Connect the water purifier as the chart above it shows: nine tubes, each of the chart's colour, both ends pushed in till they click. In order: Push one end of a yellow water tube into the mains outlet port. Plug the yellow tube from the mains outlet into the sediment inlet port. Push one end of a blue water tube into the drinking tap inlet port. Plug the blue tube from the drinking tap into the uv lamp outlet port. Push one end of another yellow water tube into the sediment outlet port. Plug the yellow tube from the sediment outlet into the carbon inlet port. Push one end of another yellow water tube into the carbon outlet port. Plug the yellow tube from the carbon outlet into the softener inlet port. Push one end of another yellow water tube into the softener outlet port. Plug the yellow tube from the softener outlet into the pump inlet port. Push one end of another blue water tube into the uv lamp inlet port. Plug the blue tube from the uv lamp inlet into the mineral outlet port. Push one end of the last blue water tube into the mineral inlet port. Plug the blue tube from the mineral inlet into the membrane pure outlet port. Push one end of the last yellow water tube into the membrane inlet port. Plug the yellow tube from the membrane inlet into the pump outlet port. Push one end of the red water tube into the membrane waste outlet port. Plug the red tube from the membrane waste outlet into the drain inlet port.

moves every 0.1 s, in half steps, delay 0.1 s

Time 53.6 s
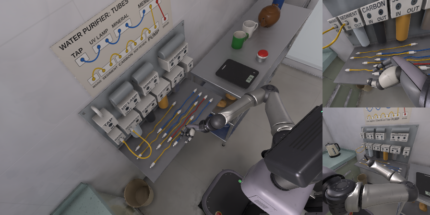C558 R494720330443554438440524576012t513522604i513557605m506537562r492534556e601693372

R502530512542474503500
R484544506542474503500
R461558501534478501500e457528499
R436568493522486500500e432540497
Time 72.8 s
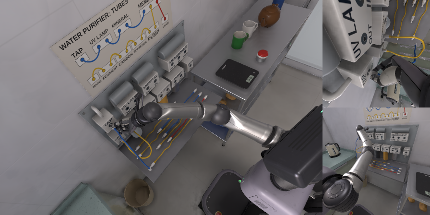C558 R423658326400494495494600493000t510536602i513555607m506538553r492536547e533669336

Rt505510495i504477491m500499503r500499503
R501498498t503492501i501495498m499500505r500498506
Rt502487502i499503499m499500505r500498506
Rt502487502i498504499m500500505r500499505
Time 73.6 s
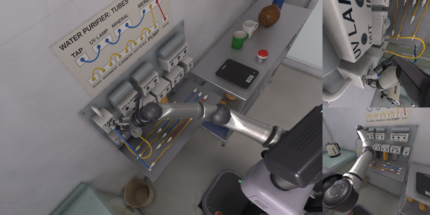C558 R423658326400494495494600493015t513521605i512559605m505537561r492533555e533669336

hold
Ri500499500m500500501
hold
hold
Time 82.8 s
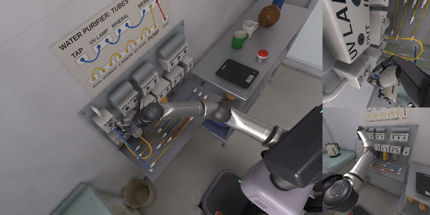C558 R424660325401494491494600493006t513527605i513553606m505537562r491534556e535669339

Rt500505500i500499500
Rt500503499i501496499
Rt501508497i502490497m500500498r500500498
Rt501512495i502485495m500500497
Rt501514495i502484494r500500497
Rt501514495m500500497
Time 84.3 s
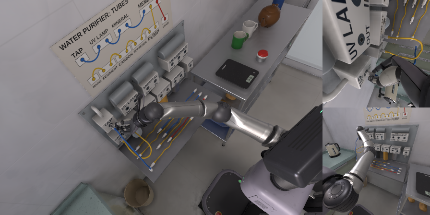C558 R424660325401494491494600493002t513530604i513551605m506537555r491534549e535669338

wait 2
R497498501t502517493i503481492r500501499
R495496502t504528487i506472486r500501500
R491494507t505533482i507467480
R487494510i507466480
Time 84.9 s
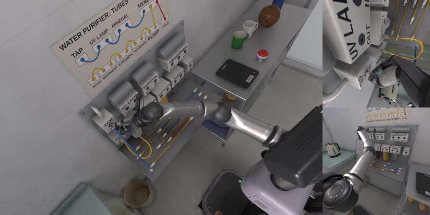C558 R424659325401494491494600493001t512531604i513551605m506537554r491536547e534669338

R484494513m500501499
R480494516r500500499
R480494518
R479494515
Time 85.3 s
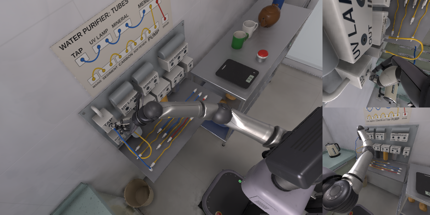C558 R423659326401494491495600493000t509533603i513552606m506538553r491536547e534668336

R479494513
R483494510
R488496504
R495500496
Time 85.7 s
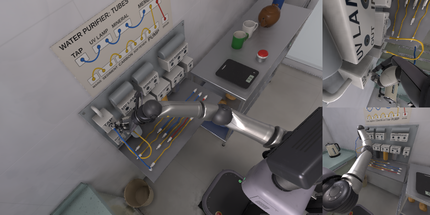C558 R423659327401495490495600493000t507535602i513553606m506538553r491536547e533668335

R499502493
R500502494
R500502494
hold
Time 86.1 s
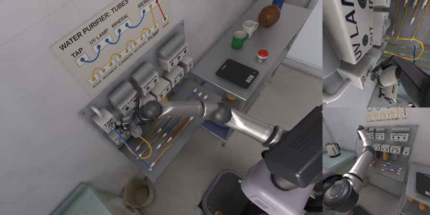C558 R423659326401494491495600493000t509534603i514552606m506538553r491536547e534669337

hold
Rt507530482
hold
hold
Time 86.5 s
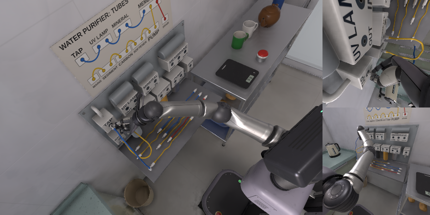C558 R424659326401494491494600493000t509533603i514551606m506538553r491536547e535669338

hold
hold
hold
R500498496t504517493i502482493
R501498498t500501500i500500501
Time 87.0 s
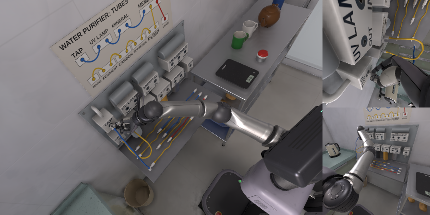C558 R424659326401494492494600493000t508533603i514551606m506538553r491536547e535669338

Rt500499500i500501500
Rt501498500i501502500
Rt501497500i501502499
Rt501491500i500506499m500500502r500499502
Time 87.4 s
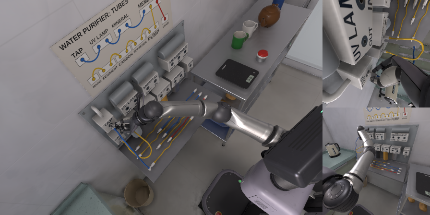C558 R424659326401494491494600493003t508530603i514554606m506538553r491536547e535669338

Rt503490501i499506499m500499505r500499504
Rt503493501i499503500m500500505r500500505
Rt503497501i499500500m500500505r500499505
Rm500500504r500499504
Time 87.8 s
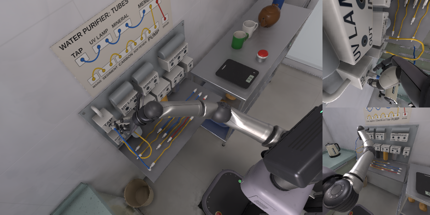C558 R423659326401494491494600493015t511521604i513559606m506538557r491535551e535669338

Ri500499500m499499504r500499504
Ri500499500
hold
Rm500500501
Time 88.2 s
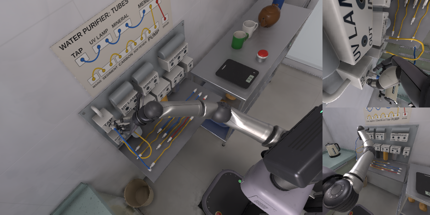C558 R424659326401494491494600493014t512521605i513558606m505537562r491534556e535669338

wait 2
R503500493
R505502487
hold
R503500493
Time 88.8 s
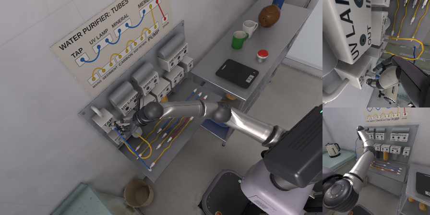C558 R424660325401494491494600493014t512521605i513558606m505537562r491534556e535669339

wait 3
Rt501506500i500494500
hold
Ri500494500
Rt500505500i501494500
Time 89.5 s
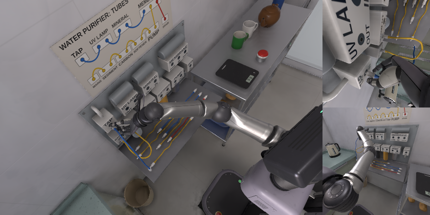C558 R424660325401494491494600493007t513526605i513553606m505537562r491534556e535669338

Rt500505500i500498500
Rt500505500i500499499
Rt500503499i501493498
Rt501508497i502487496m500500498r500500498
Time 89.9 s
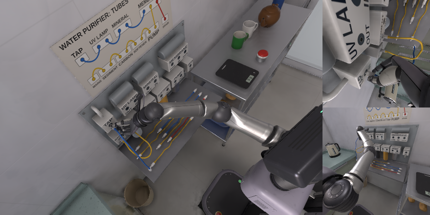C558 R424660325401494491494600493003t513529605i513552606m505537562r491534556e535669339

Rt501513495i503482494m500500497
Rt501512496i502485495r500500497
Rt500507497i501491497m500500497
Rt500506498i501492498r500500498
Rm500500497r500500498
Rr500500498
Rm500500497r500500498
hold
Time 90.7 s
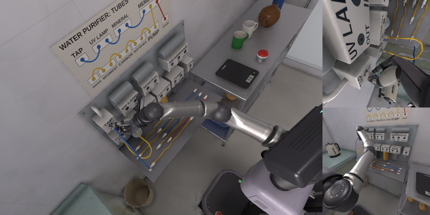C558 R424660325401494491494600493003t513528604i513551606m505537555r491534550e535669339

hold
R501498498r500501499
R500500500
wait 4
R497494501t501508498i501490497
R495492502t502514495i502485494
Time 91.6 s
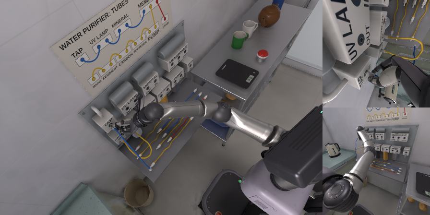C558 R424660325401494491494600493003t513528604i513550606m505537555r491535549e535669339

R491490507t503518493i504481492m500500499r500501499
R487490510t503521491i504477489
R484492513t504523490i502473487m500501498r500501498
R482492508t503520491i495479489
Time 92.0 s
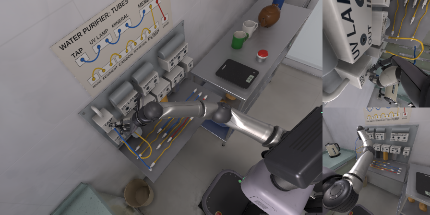C558 R423659327401494492494600493000t513537601i519543604m505537554r491536548e534668337

R484494498t503512494i500486492
R483492495t505513494i502486492m500500501r500500501
R483492495t505507497i501491495m500499502r500499502
Rt505502500i500496499m500499503
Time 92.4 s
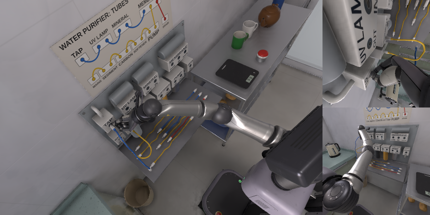C558 R422658328401494491494600493000t508539600i515539602m505538553r491536547e533667334

R497504492t506499501i500501501r500499502
R504506486t505492504i499506504m500499508r500498507
R505510483i499504503
R508510482i499504503m500500505
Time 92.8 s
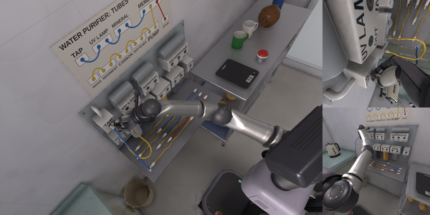C558 R422657328401493492494600493000t509532603i515538603m505536559r492534553e534668336

Rt504510497i500499499m500501501r500500501
Rt506525490i503487492m500500498r500501498
Rt507535481i505477482m500500497r500500497
Rt508533481i505477483
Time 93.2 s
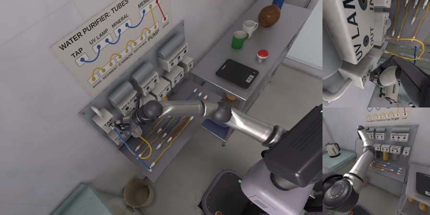C558 R423658327401493492494600493000t508534603i515535602m505536561r491534554e534668337

Rm500500497r500500498
Rt508524485i502491493m500500497r500500498
R498500499500500500500t508523486i502492494r500500498
Rm500500497r500500498
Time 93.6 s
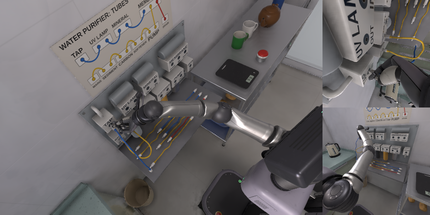C558 R423657326401493491493600493000t509542600i518524595m505537557r491534551e534668337

Rr500500498
Rt507517490i502493495m500500498r500501498
R497506497t506512494i501497498m500500498
Rt505508496i501500500m500500498r500501498
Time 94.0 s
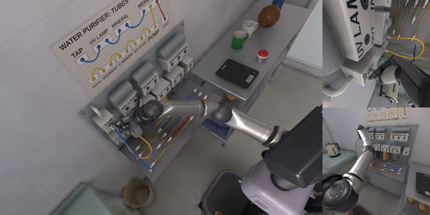C558 R424657326401492491493599493000t509546598i518524596m505537556r491534549e535668337

Rt504501499i500506503m500500498r500501498
Rt503494502i499512506m500500498r500501498
Rt502490504i498516507m500500498
Rt503494503i499512506m500501500r500500501
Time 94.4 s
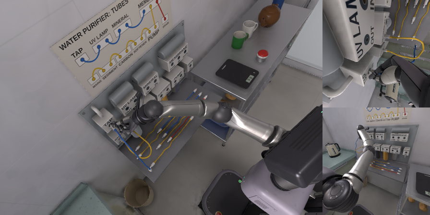C558 R424657327401492492493600493000t509543599i517529598m505537553r491535547e535668337

Rt503492503i500511505m500500502r500500502
Rt502485504i499514506m500499508r500498507
Rt503487503i500513505m500499508r500498508
Rt503491503i500509504m500500504r500499504
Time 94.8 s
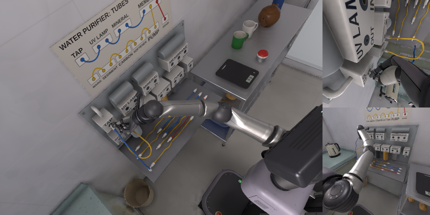C558 R423658327401493492493600493000t508537601i516537602m505536558r492534551e535668337

Rt503496502i500506503m500500503r500500503
hold
Rt501501501
Rt501502500i500504502
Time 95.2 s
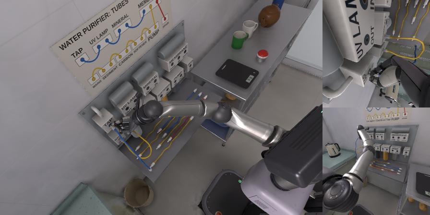C558 R423657327401492492493600493000t509530604i516539604m505536562r492534555e535668337

Rt501503500
Rt501504500
hold
Rt502504500i500503501
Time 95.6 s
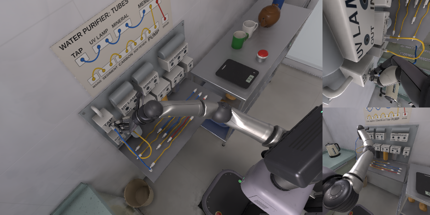C558 R423657327401492492493600493000t509532604i516539604m505536562r491534555e535668337

Rt502502499i500502501
Rt502504498i500499500m500500498r500500498
Rm500500497
Rt502505499r500500497
Rm500500498
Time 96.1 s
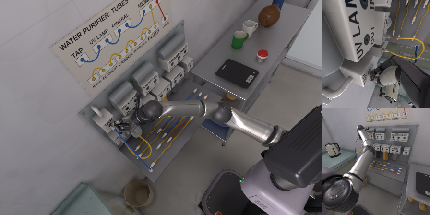C558 R423658326401493492493600493000t509533604i516538604m505536560r492534553e535668337

Rm500500498r500501498
Ri501501501
Rt501504499i500502501m500501500r500501500
Rm500500501r500500501
Rm500500502
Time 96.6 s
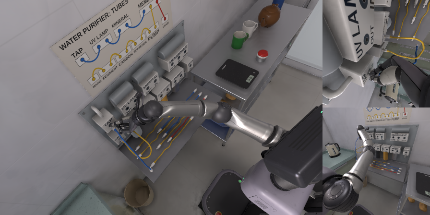C558 R423658326401493492493600493000t509533604i516538604m505537559r491535552e535668337

Rt502504499r500499501
Rt502505499i501501500
Rm500500499
Ri501500500r500501499
Rm500500498
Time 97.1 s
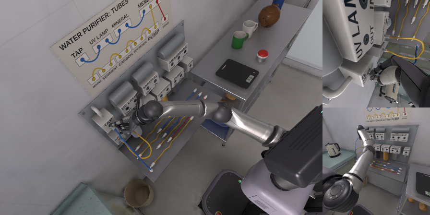C558 R423657326401493491493600493000t509534604i517538604m505537559r491534553e535668337

R502500501t502502499i500501501m500500499
R507500505t501496500i499508502m500500501r500499501
R513504505501500498500t502488500i499516502m500500504r500499503
R516510502t501487500i499519502r500499503
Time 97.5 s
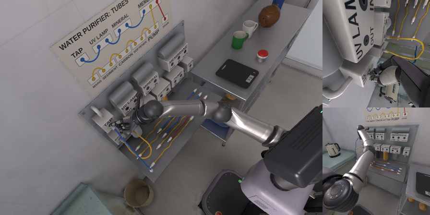C558 R424658327401493492493600493000t510530604i517541605m505536560r492534553e535668339

R514514497502500496500t501490500i498522500
R508516492t501495500i497518499
R505512493i498505499
Ri498498500
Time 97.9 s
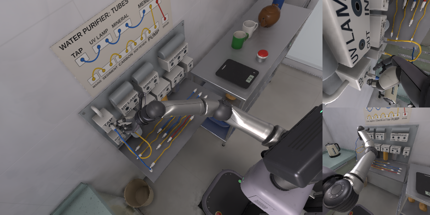C558 R426660327401494491495600494016t511521604i514562605m505537562r492534555e536670341

R503502497
Rt501500500
Rt501501500i499498500
hold
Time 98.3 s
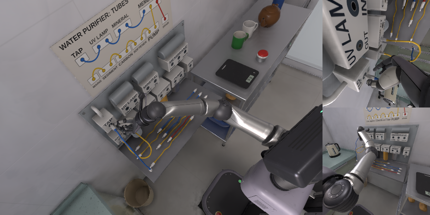C558 R426661327401494491495600494015t512520604i513559605m505537562r492534555e537670341

R501498498
hold
hold
hold
hold
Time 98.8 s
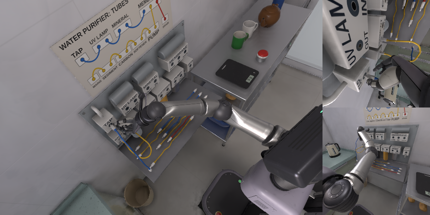C558 R426661327401494491495600494014t512521604i512558605m505537562r492534555e536670341

hold
R497496492500498500500
R493494486
R490494483499498502500
R489496485
hold
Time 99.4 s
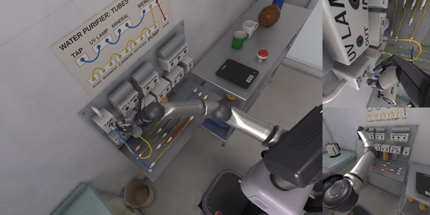C558 R425660325401494491495600493014t512521604i512558605m505537562r492534555e535669339

hold
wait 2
Rt500503500i500495500
hold
Rt500503500i500495500
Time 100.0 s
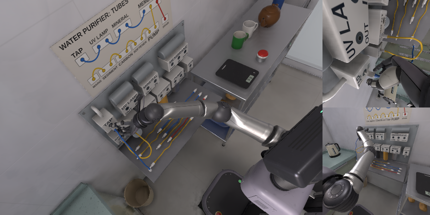C558 R424660324401494490494600493011t512522604i512556605m505537562r492534555e535669339

Rt501503500i501495500
Ri501495500
Rt500503501i500499500
Rt500503500
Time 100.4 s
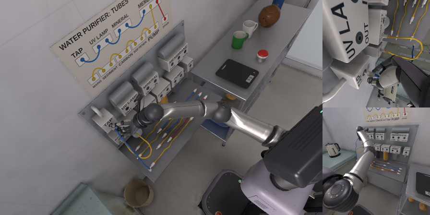C558 R424660324401494490494600493006t513525604i513552606m505537562r492534555e535669339

Rt500504500
Rt500505500
Rt500501500i500497500
Rt500505499i501492498m500500499
Rt501510496i502486495m500500497r500500498
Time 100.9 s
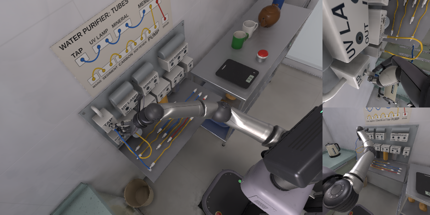C558 R424660324401494490494600493004t513528605i513553606m505537562r492534555e535669339

Rt502514495i503484494
Rm500500497r500500497
Rt501515495m500500497
Rr500500498
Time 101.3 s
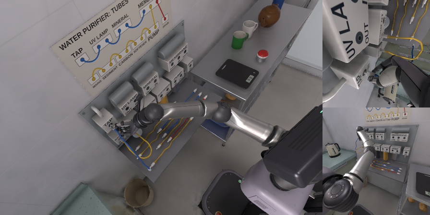C558 R424660324401494490494600493002t513529604i514550605m505537558r492534552e535669339

Rm500500497r500500498
hold
Rt502514495m500500498r500500498
Rm500500498r500501498
hold
R500496500
R499494502m500501498r500501498
hold
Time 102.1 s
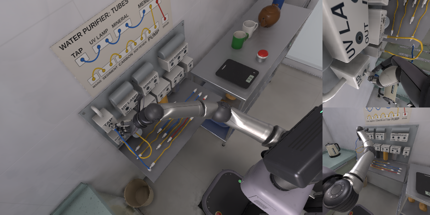C558 R424660324401494490494600493002t513529604i514550605m505537554r492535549e535669338

hold
hold
hold
R496494505t502517494i503481493m500500501r500501500
